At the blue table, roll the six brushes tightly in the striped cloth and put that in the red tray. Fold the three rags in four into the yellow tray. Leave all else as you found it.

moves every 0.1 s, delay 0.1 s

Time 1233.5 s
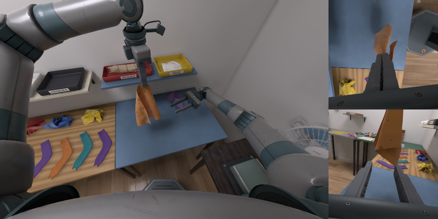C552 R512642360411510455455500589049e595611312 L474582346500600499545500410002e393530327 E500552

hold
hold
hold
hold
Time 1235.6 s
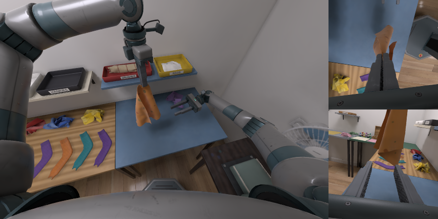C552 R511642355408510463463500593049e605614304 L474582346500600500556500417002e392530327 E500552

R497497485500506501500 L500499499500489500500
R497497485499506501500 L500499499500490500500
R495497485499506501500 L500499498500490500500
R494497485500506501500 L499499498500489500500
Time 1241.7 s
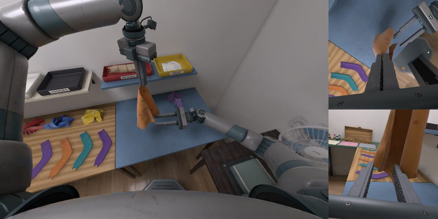C552 R483639336400507494494500600043e614624286 L473582347500600500588500452002e392527326 E500552

hold
hold
R500499499
hold
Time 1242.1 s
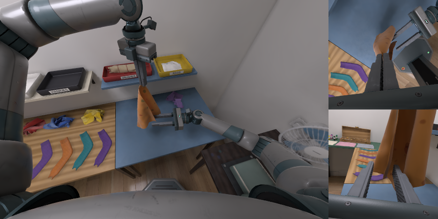C552 R479639335400507495495501600043e612625286 L473582347500600500588500452002e392527327 E500552

hold
hold
hold
R501500499
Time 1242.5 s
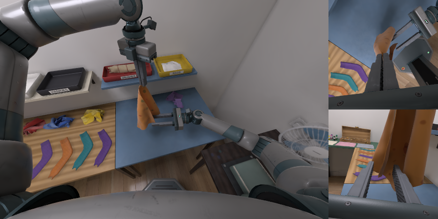C552 R479639335400507495495501600043e612625286 L473582347500600500588500452002e392527326 E500552

hold
hold
hold
hold
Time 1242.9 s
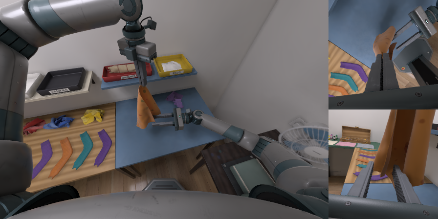C552 R479640335400507495495501600043e612625286 L473582347500600500588500452002e392527326 E500552

R499499499500500500460
R499499499500500500460
R499499499501500500474
R500499499
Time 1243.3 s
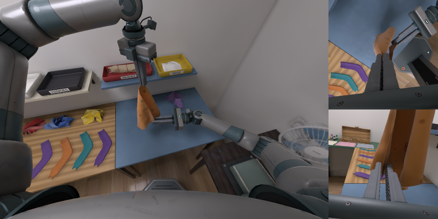C552 R479640335400507495495501600002e612625286 L473582347500600500588500452002e392527326 E500552

hold
hold
hold
hold
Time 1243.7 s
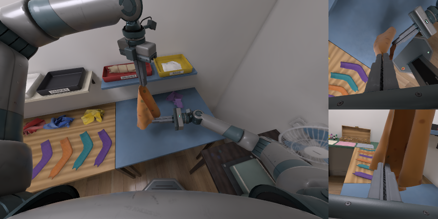C552 R479639336400507495495500600002e612625286 L473582347500600500588500452002e392527326 E500552

hold
hold
hold
hold
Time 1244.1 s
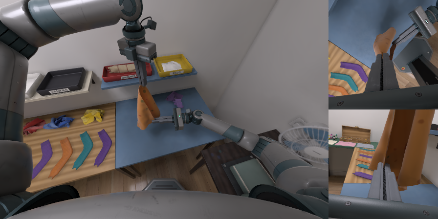C552 R479639336400507495495500600002e612625286 L473582347500600500588500452002e392527326 E500552

hold
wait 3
Re497502500
Re495507496
Re492511492
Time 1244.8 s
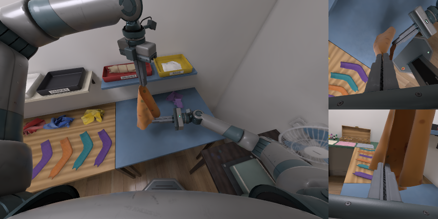C552 R479639336400507495495500600002e612625286 L473582347500600500588500452002e392527326 E500552

R501499498499501498500e497508492 L499499497500499500500
R504498498499504495500 L497500496500496500500
R508498498499507491500 L494501494501494500500
R511498497500509489500 L492501493501492500500
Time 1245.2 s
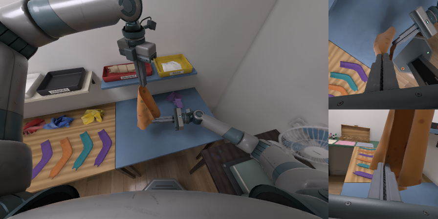C552 R480639335400509497497501600002e612627283 L473582346500600500589500454002e392527326 E500552

R512498497500510488500 L491502492501492500500
R512498497499510488500 L491502492501491500500
R512497497499509488500 L492502492501492500500
R511497497499508490500 L494501494501493500500
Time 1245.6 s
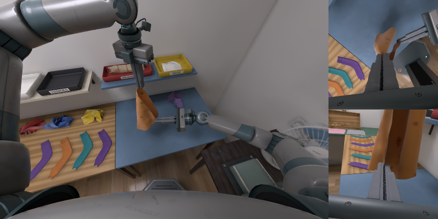C552 R484639335403523509509501600002e623614288 L470583344500600501593501463002e388527325 E500552

R510497497499506492500e512465517 L495501495501494500500
R507496496499505494500e506487504 L496501496501495500500
R505496496499505495500e503504493 L496501496501495500500
R506496497499506494500e501515486 L496501495500495500500
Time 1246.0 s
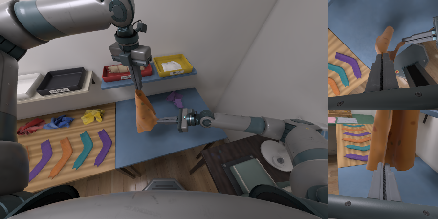C552 R488638334407533517518501598002e628601294 L468583343499600503595501470002e386527323 E500552

R509498498498508491500 L496502495501493500500
R513497499498511489500 L497504497501491500500
R514497499497512488500 L498505500502490500500
R514496498497512489500 L499506504501490500500e502500501
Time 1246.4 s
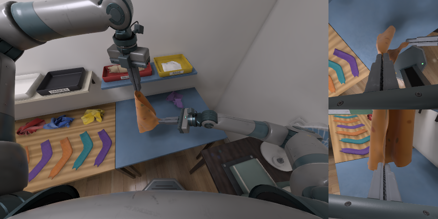C552 R491637333413543524527501596002e629607289 L467584342499600504598502478002e385527323 E500552

R514497498496512489500 L501508509501490500500e503501502
R514497497496512489500 L502509514502490500500
R513497498495512489500 L502510517502490500500
R513496498495511489500 L503511519502491500500
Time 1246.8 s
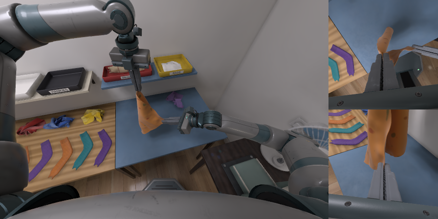C552 R496636333424556534541501591002e627611287 L467587345498600505600502491002e385527323 E500552

R513496497495511490500 L504512521502491499500
R514496497494511490500 L504513522502491499500
R513497496494511490500 L505512522502490499500
R513497496493511490500 L506513520502490500500
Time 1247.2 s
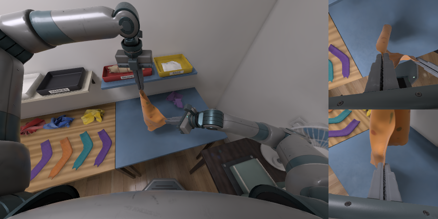C552 R501635332437567539553501585002e624611291 L468592353498600507600502503002e388530325 E500552

R513497496493511490500 L508513519502490500500
R513496497493511491500 L510514518503490499500
R513496497493511491500 L513514519503491499500
R513497497492512491500 L515515520502491499500
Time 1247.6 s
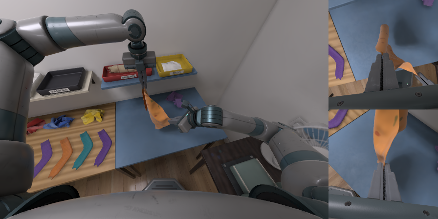C552 R506634331451577541564501576002e618610297 L471597360498600508599501515002e392533328 E500552

R514497496492512491500 L517515521502490499500
R514497496491511491500 L520516520502490499500
R513497496491511491500 L522517519502490499500
R513496497491511492500e487483521 L523518518502491499500e527509510
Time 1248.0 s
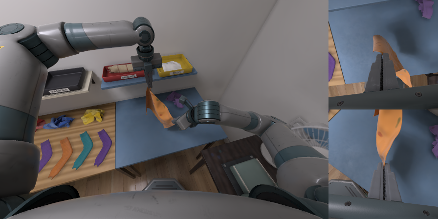C552 R511633330466586538575500566002e612608304 L477603368497599510596500527002e399536331 E500552

R513496497491511493500e493475521 L524518516503491499500
R514496497490511493500e498469521 L525518514503491499500
R514497496489512494500e500468519 L527519511503490499500
R514497496489512494500e501468517 L530519510502489499500
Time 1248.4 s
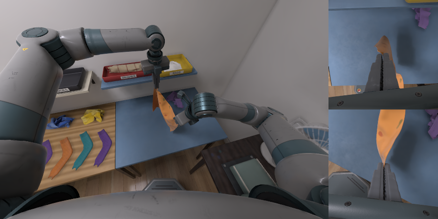C552 R516632329479592532583500555002e608601312 L486610374497599512592498538002e409539335 E500552

R515496496488513494500e503467515 L534521510502489498500
R516496496487513494500e504469512 L537523510503489498500
R516496496487513495500e506469509 L538524510503489498500
R516496496487513495500e508471507 L538523509503489498500
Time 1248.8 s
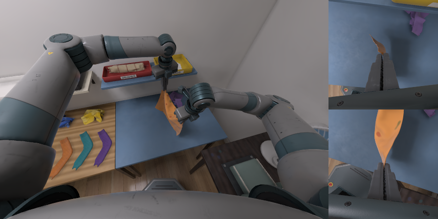C552 R521632328490597520591501541002e608589318 L498618379497599513586496551002e421544338 E500552

R514496496488512496500e507471506 L536521509502490498500
R512496496489511496500e507474505 L533519508502491499500
R510496497491509496500e506478504 L527516506502492499500
R507497498493507497500e503482503 L520511504502494499500
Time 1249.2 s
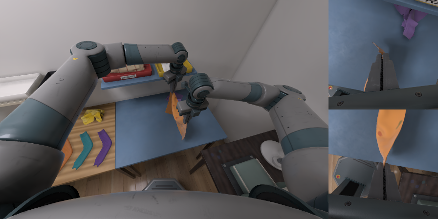C552 R526631327497600506596501526002e611579320 L511627382496599515579494561002e435550339 E500552

R504498498 L511506502
hold
hold
hold
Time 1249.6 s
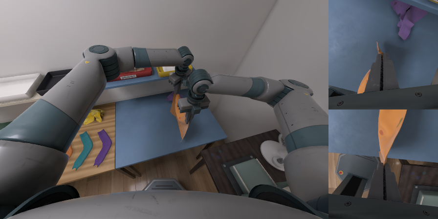C552 R529630327500600500598500520002e611574321 L517630384496599516575492565002e442552339 E500552

hold
hold
hold
hold
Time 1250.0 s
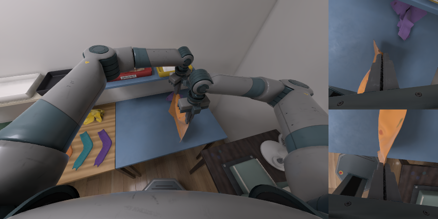C552 R529630327500600500598500521002e612574321 L517630384496599516575492565002e442552339 E500552

hold
hold
hold
hold
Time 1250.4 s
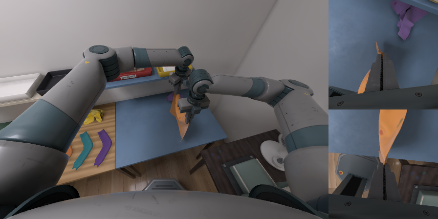C552 R529630327500600500598500521002e612574321 L517630384496599516576492565002e442552339 E500552

hold
hold
hold
hold
